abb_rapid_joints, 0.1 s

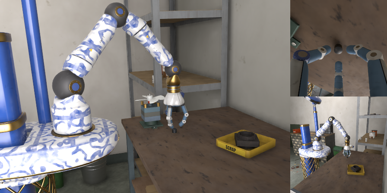R joints -29 37 -21 108 20 39 71, 496 98 43, 0 0 -100, 26 -97 0, 38, tips 0 -27 147, 23 14 146, -24 14 146. Torso joints 514. Base. Camera 117 -959 420, 22 95 -21, 97 -24 -5
MoveAbsJ [-29.2,36.7,-20.9,107.8,19.8,39.1,71.4], vmax, fine, tool0;
g_MoveTo 38.3;
Set_thumb [0.0,-27.0,146.9];
Set_index [23.5,13.7,146.3];
Set_middle [-23.6,13.7,146.1];
Set_torso [513.8];
Set_base [0.0,0.0,0.0];

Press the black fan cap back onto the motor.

MoveAbsJ [-29.2,36.6,-20.9,107.9,19.8,38.9,71.4], vmax, fine, tool0;
g_MoveTo 38.2;
Set_index [23.4,13.6,146.4];
Set_middle [-23.4,13.7,146.1];
